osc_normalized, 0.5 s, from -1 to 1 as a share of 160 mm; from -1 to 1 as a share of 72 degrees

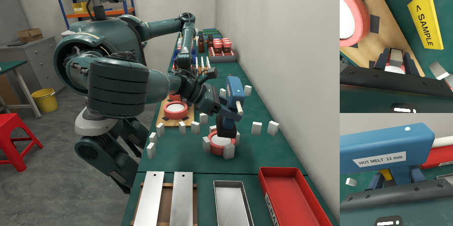R 476 -203 177, 87 -1 -50, -1 -100 0, 58. L 313 103 43, 1 -1 -100, 71 -71 1, 39. Base. Camera 351 -745 513, -12 84 -52, 99 9 -8

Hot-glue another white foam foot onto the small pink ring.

[0.000, 0.000, 0.000, 0.000, 0.000, 0.000, -0.01, 0.006, 0.001, 0.149, 0.000, 0.000, 0.000, 0.17, 0.000, 0.000, 0.000]
